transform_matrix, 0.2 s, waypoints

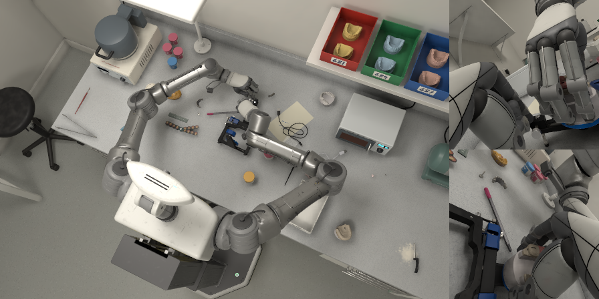R 600 -13 49, 22 -2 -98, 47 88 9, 52, tips 13 16 134, 26 81 135, 7 89 135, -11 85 131. L 683 -10 63, -5 -61 -79, -6 79 -61, 0, tips 22 -48 87, 19 -52 135, 6 -47 80, -11 -43 71. Base. Camera 26 -356 1599, 23 23 -95, 40 -91 -12
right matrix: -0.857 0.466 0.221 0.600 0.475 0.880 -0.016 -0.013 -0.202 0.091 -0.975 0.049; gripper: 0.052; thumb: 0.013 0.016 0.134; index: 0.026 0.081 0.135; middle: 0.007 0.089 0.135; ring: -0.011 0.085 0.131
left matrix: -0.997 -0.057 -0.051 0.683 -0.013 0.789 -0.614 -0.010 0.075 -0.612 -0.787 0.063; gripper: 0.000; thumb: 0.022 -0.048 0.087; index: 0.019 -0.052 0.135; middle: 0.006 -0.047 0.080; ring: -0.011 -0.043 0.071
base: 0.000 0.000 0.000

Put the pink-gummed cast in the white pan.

right matrix: -0.856 0.466 0.223 0.600 0.475 0.880 -0.016 -0.013 -0.204 0.092 -0.975 0.053; gripper: 0.037; thumb: 0.018 0.065 0.116; index: 0.023 0.052 0.127; middle: 0.007 0.072 0.132; ring: -0.011 0.078 0.130
left matrix: -0.997 -0.057 -0.051 0.683 -0.014 0.789 -0.614 -0.010 0.076 -0.612 -0.787 0.063; thumb: 0.023 -0.048 0.086; index: 0.018 -0.052 0.135
